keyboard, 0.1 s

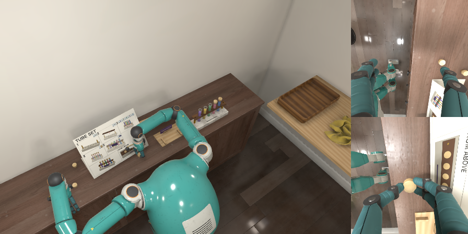R -208 1484 904, -2 100 -1, -56 0 83, 17, tips 0 -19 145, 12 15 146, -12 15 147. L -545 1406 570, 1 100 1, -57 0 82, 126, tips 0 75 145, 12 -74 147, -12 -74 147. Base. Camera 2382, 1 77 63, 100 -2 0

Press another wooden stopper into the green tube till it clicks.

R> d23 r6 w18 x15
